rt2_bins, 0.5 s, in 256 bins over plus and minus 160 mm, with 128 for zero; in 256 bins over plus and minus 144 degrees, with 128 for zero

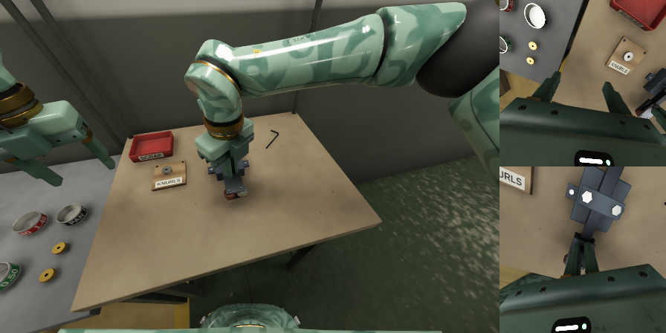R 437 47 79, 1 0 -100, 75 -66 0, 9. L 387 325 139, 0 0 -100, 46 -89 0, 79. Base. Camera 187 1 390, 65 0 -76, 0 -100 0

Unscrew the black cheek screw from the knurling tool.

0 128 128 127 128 128 128 200 128 128 128 128 128 128 72 128 128 128
